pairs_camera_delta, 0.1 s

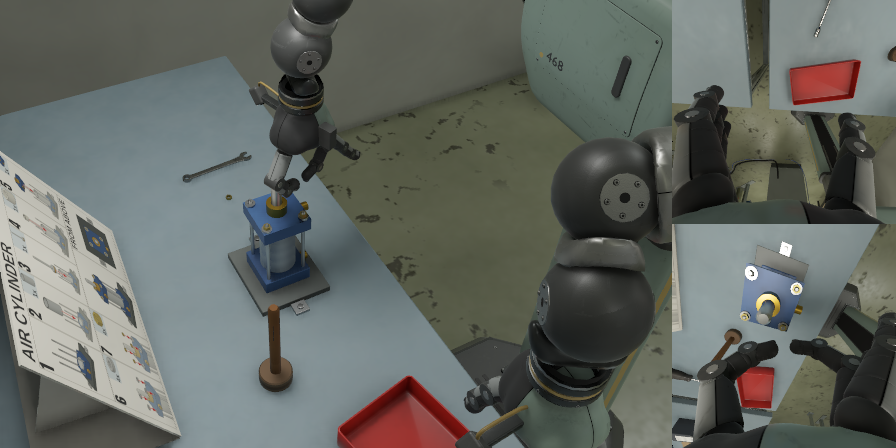R -52 -58 1146, -4 70 72, 64 -54 56, 11, tips 0 -15 129, 23 100 131, 0 14 131, -23 98 133. L 170 218 711, -3 69 72, -47 -65 60, 126, tips 0 76 145, 23 -74 147, 0 -74 147, -23 -74 147. Base. Camera 996, 4 -69 -72

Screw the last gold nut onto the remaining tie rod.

R: position x=-13 y=-30 z=-6 rotation rx=+0.1 ry=+1.8 rz=+1.1 grip=+1 thumb thumb_x=+0 thumb_y=+0 thumb_z=+0 index index_x=+0 index_y=+2 index_z=-2 middle middle_x=+0 middle_y=+0 middle_z=+0 ring ring_x=+0 ring_y=+3 ring_z=-3 | L: position x=+0 y=+0 z=+0 | base forward=+0 left=+0 turn_left=+0.0
